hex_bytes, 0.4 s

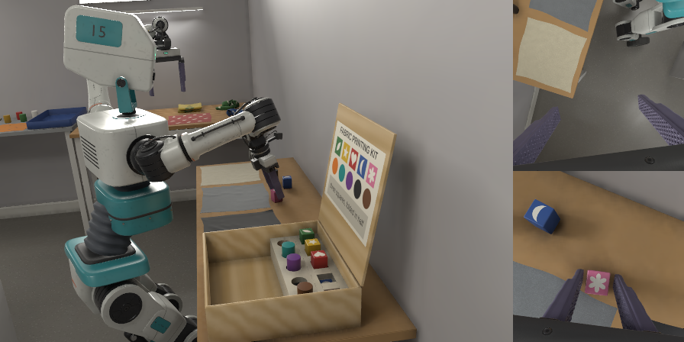R 42 608 1497, 29 95 11, 37 0 -93, 49. L -380 264 1820, 0 100 -1, -82 -1 -57, 128. Base. Camera 642, -2 33 94, 100 5 0

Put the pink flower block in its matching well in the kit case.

800800800800800800B60800800800800800800000800800800
